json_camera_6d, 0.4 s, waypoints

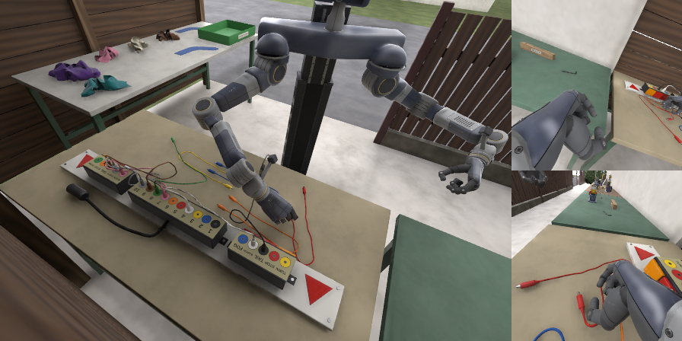R 102 144 824, 27 43 86, 71 52 -48, 11, tips 17 28 107, 17 66 108, 7 43 74, -10 40 66, -21 39 60. L 640 48 812, -85 37 37, 1 -70 72, 11, tips 17 -28 106, 17 -66 108, 7 -44 74, -10 -40 66, -21 -39 60. Base. Camera 1482, 6 -72 -70
{"right": {"position": [0.102, 0.144, 0.824], "rotation": [0.655, -0.738, 0.161, 0.706, 0.522, -0.479], "gripper": 0.011, "thumb": [0.017, 0.028, 0.107], "index": [0.017, 0.066, 0.108], "middle": [0.007, 0.043, 0.074], "ring": [-0.010, 0.040, 0.066], "little": [-0.021, 0.039, 0.060]}, "left": {"position": [0.640, 0.048, 0.812], "rotation": [-0.523, -0.615, -0.591, 0.009, -0.697, 0.717], "gripper": 0.011, "thumb": [0.017, -0.028, 0.106], "index": [0.017, -0.066, 0.108], "middle": [0.007, -0.044, 0.074], "ring": [-0.010, -0.040, 0.066], "little": [-0.021, -0.039, 0.060]}, "base": [0.000, 0.000, 0.000]}

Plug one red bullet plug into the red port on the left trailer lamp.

{"right": {"position": [0.103, 0.129, 0.835], "rotation": [0.844, -0.535, -0.031, 0.394, 0.659, -0.641], "gripper": 0.011, "thumb": [0.018, 0.028, 0.107], "index": [0.017, 0.066, 0.108], "middle": [0.006, 0.044, 0.074], "ring": [-0.010, 0.040, 0.066], "little": [-0.021, 0.039, 0.060]}, "left": {"position": [0.640, 0.048, 0.812], "rotation": [-0.523, -0.615, -0.591, 0.009, -0.697, 0.717], "gripper": 0.011, "thumb": [0.017, -0.029, 0.106], "index": [0.017, -0.066, 0.108], "middle": [0.007, -0.044, 0.074], "ring": [-0.010, -0.040, 0.066], "little": [-0.021, -0.039, 0.060]}, "base": [0.000, 0.000, 0.000]}
